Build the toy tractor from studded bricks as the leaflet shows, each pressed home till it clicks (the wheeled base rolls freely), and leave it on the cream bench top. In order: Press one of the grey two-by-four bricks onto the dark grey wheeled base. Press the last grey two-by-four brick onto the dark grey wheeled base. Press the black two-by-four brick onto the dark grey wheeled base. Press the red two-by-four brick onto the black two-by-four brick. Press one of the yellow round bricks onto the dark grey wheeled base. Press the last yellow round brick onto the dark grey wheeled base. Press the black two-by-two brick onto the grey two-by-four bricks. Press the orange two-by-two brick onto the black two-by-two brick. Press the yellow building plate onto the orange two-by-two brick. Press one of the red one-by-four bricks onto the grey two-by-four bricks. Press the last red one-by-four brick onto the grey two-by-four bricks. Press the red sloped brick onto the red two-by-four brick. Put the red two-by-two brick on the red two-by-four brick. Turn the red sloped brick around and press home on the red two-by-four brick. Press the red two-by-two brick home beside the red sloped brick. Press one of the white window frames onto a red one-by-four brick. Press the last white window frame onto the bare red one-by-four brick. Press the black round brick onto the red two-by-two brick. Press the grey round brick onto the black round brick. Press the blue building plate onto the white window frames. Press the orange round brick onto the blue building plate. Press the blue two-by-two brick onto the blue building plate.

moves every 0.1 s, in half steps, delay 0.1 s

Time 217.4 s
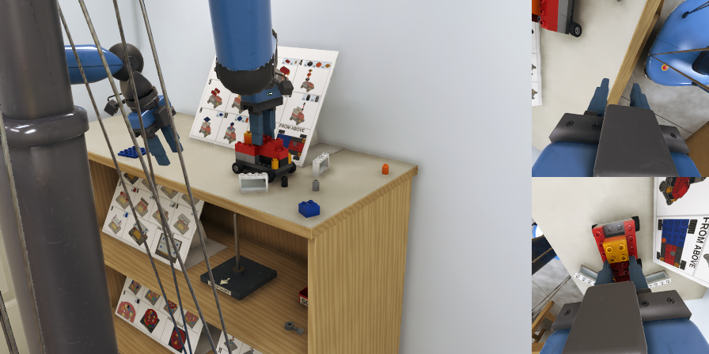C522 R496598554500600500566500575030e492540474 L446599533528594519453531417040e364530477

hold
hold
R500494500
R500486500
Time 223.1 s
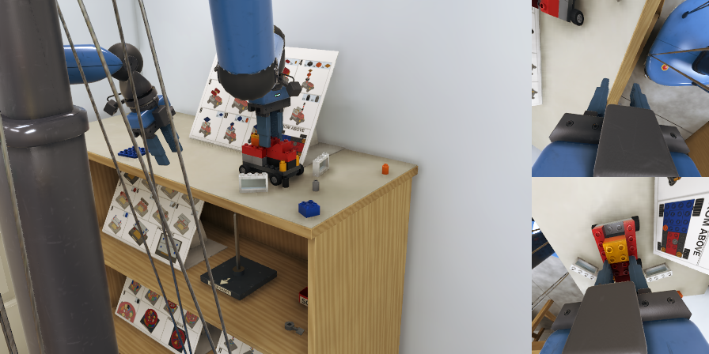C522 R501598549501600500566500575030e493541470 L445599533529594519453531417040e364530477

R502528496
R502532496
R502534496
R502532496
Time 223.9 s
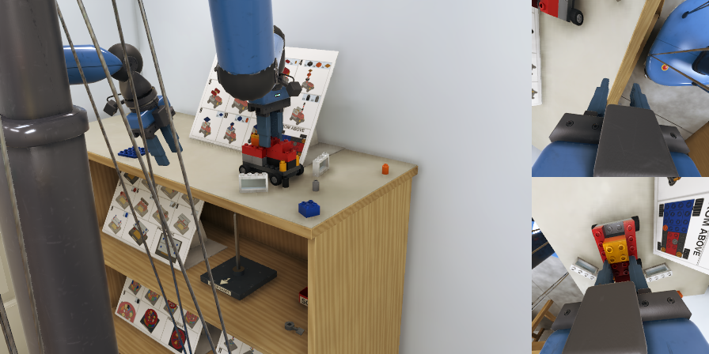C522 R501598549501600500566500575030e493541470 L445599533529594519453531417040e364530477

hold
hold
R502500499
R501494497
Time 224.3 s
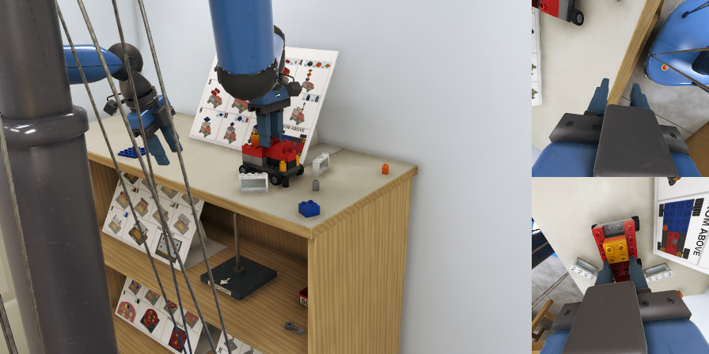C522 R501598549501600500566500575030e493541470 L445599533529594519453531417040e364530477

R500490500
hold
hold
hold
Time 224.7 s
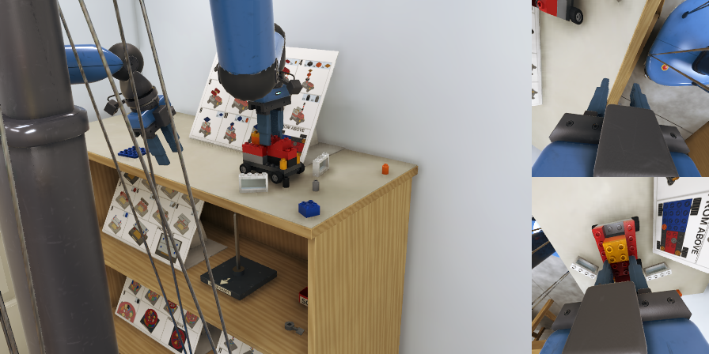C522 R501597549501600499566500575030e493541470 L446599533528594519453531417040e364530477

R500498500
hold
hold
R504500495
R507500491
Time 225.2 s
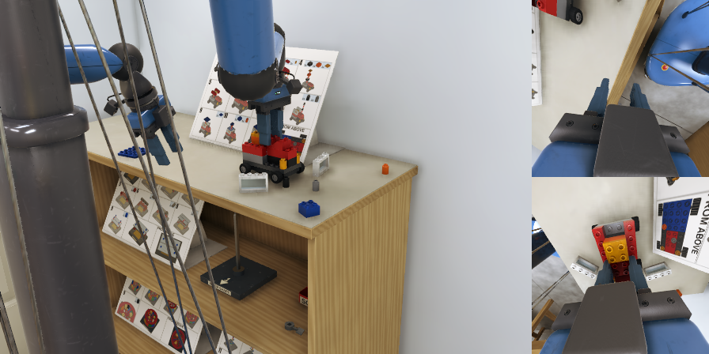C522 R501597549501600500566500575030e493541470 L446599533528594519453531417040e364530477

R507500491500498500500
R508500493
hold
hold
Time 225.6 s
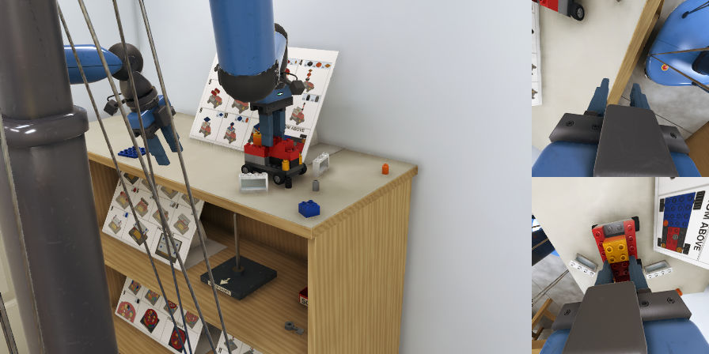C522 R503597548501600500565500576030e493541469 L445599533529594519453531417040e364530477

R500500500
R500502500
R500502500
R499502498
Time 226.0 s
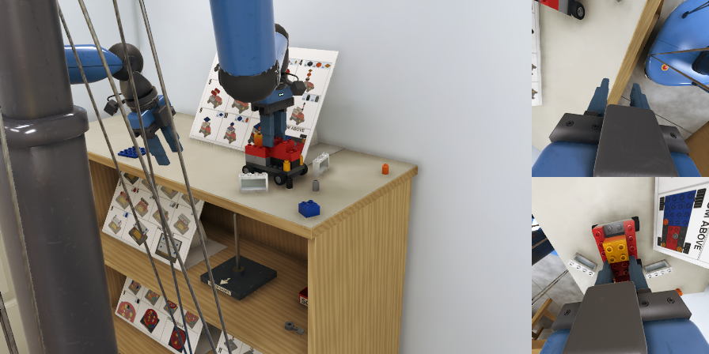C522 R503597548501600500565500576030e493541469 L446599533529594519453531417040e364530477

R499502498
R500502500
R500504500
R500506500
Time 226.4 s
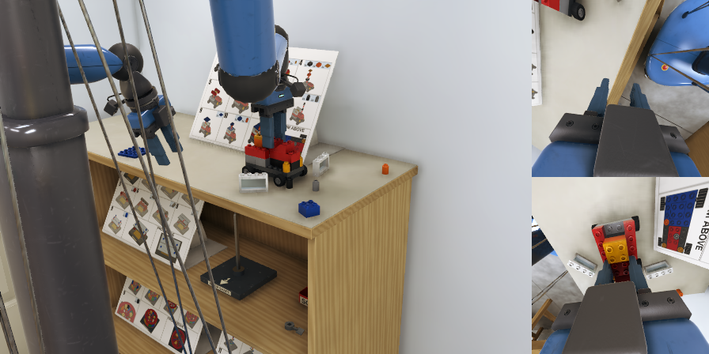C522 R503598548501600500565500576030e493541469 L446599533529594519453531417040e364530477

R500514500
R502522499
R502530499
R502534496
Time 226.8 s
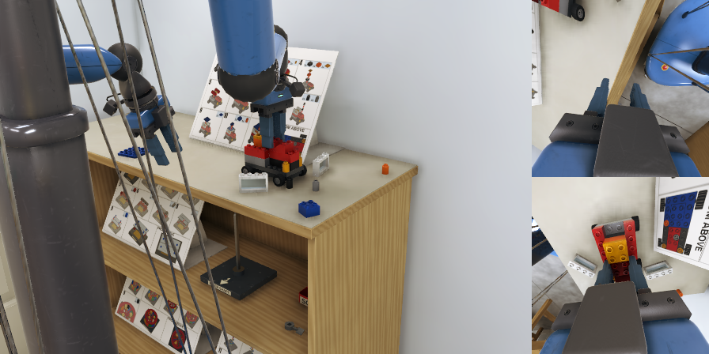C522 R502598548501600500565500576030e493541469 L445599532529594519453531417040e364530477

R502536496
R504534495
R504522495
R504510495
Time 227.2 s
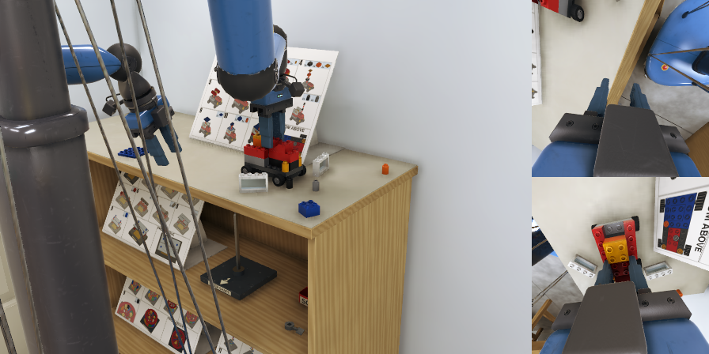C522 R502598548501600500565499576030e493541469 L445599532529594520453531417040e364530477

R502508496
hold
hold
R502500499
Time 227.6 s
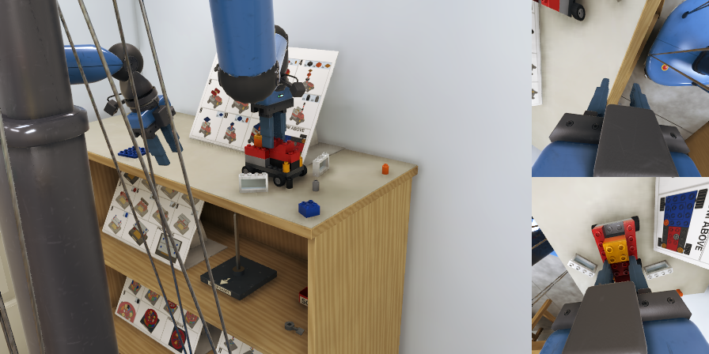C522 R503598548501600500565500576030e493542468 L446599533529594519453531417040e364530477

R502494499
R500490500
hold
hold
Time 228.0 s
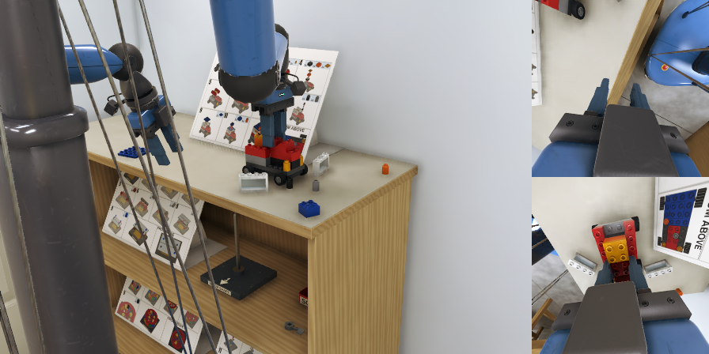C522 R503597548501600499565500576030e493542469 L446599533528594519453531417040e364530477

hold
R504498495
R509500492
R511502491
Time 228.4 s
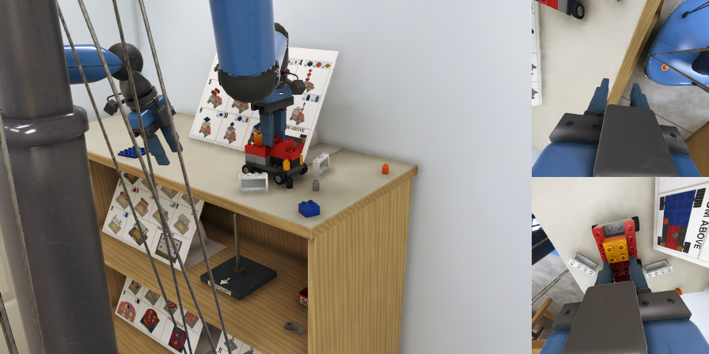C522 R503597547501600500565500576030e493542468 L445599533529594519453531417040e364530477

R509500492500498500500
hold
hold
R500500500
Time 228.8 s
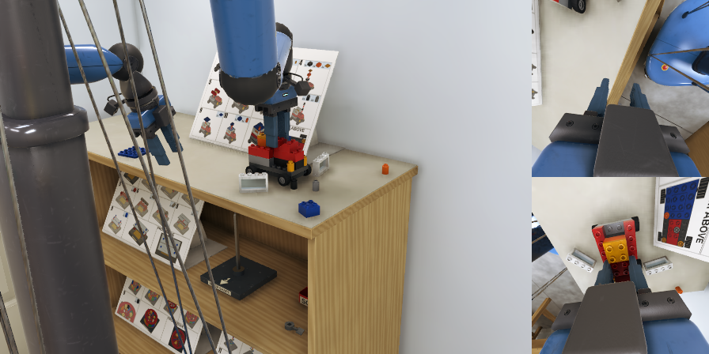C522 R505597546501600500564500577030e494542467 L446599533528594519453531417040e364530477

R500502500
R500504500
hold
R500502500
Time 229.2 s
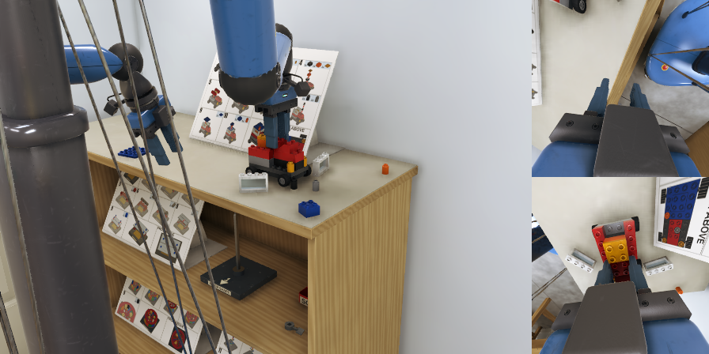C522 R505598546501600499564500577030e494542467 L445599533529594519453531417040e364530477

R500502500
R500502500
R500506500
R500514500
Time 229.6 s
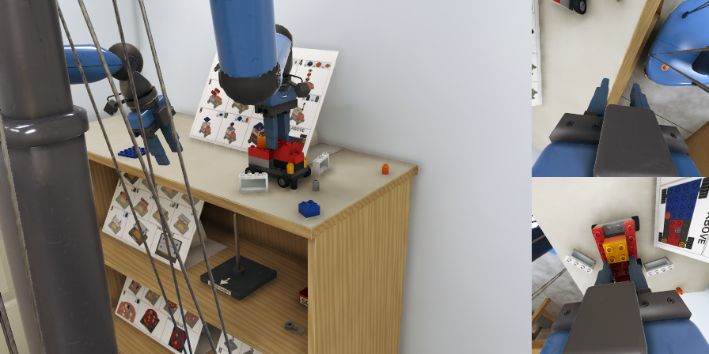C522 R505598546501600500564500577030e494542467 L445599533529594519453531417040e364530477

R502524499
R502530499
R503536498
R505538497
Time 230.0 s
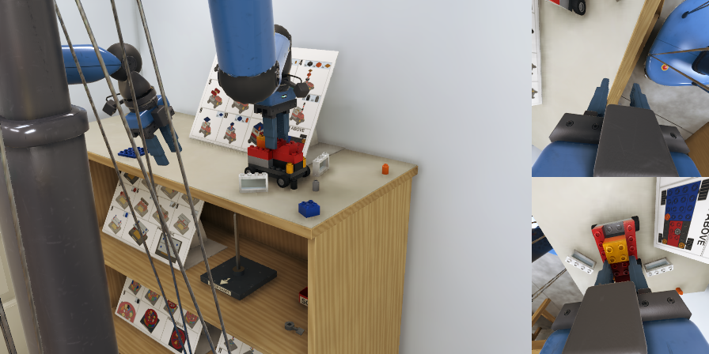C522 R504598546501600500564499577030e494542468 L445599532529594520453531417040e364530477

R504536495
R504524495
R504510495
R502506496
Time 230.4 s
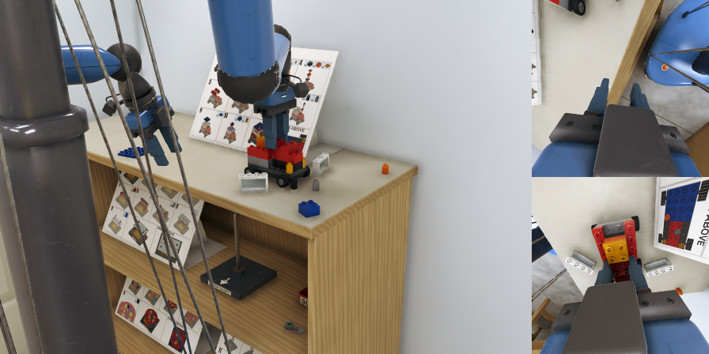C522 R504598546501600500564499577030e494542467 L445599532529594519453531417040e364530477

R502506499
hold
hold
hold
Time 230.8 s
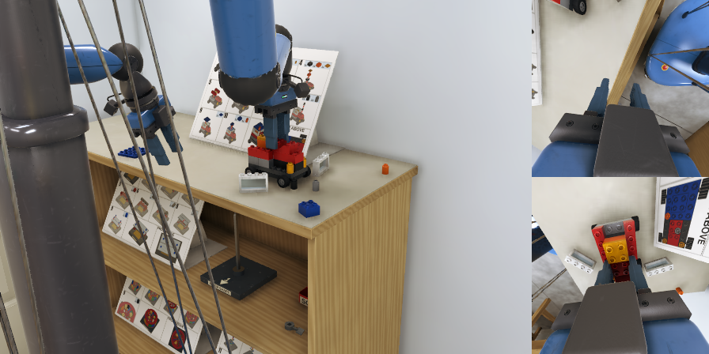C522 R505598546501600500564500577030e494542467 L446599533529594519453531417040e364530477

R502498499
R502492499
R500490500
hold
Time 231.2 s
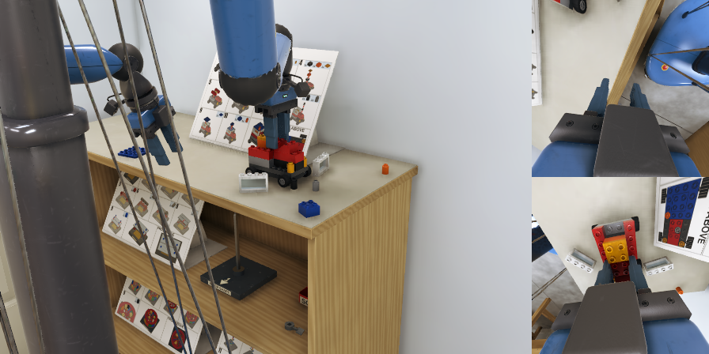C522 R505597546501600499564500577030e494542467 L446599533528594519453531417040e364530477

R499496498
hold
hold
hold
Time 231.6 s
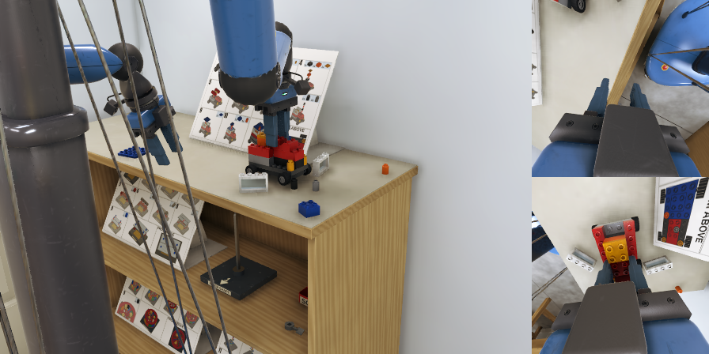C522 R505597546501600500564500577030e494542467 L445599533529594519453531417040e364530477

R505500497
R511500491
R512500488
R508500490
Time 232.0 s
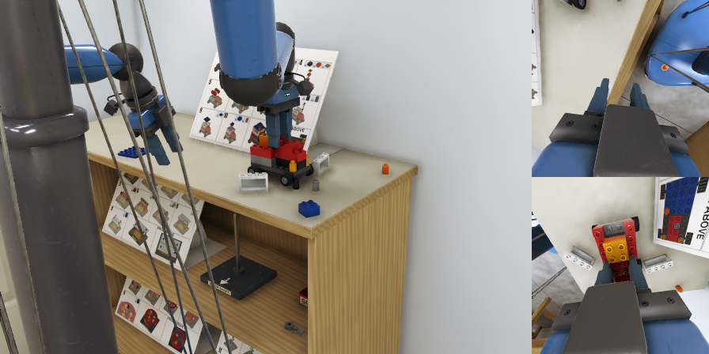C522 R506597544501600500564500577030e494542466 L446599533529594519453531417040e364530477

R504500495
R501502497
hold
R500502500
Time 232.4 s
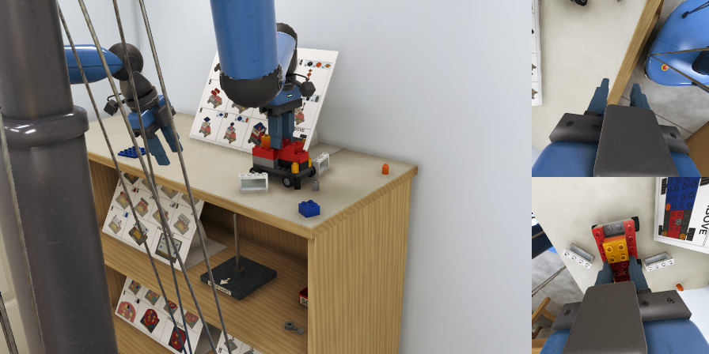C522 R507597543501600500564500577030e494543465 L446599533528594519453531417040e364530477

R500502500
R500502500
R500502500
R500502500
